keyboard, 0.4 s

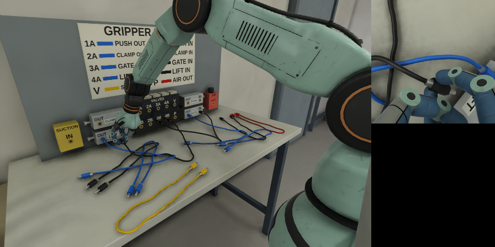R -260 367 708, -34 94 6, -68 -30 67, 20, tips 0 27 99, 14 4 143, -11 3 142. Base. Camera 413, 0 37 93, 100 1 0

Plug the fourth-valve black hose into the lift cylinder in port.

> a3 f2 w24 i9 e8 l4 x15
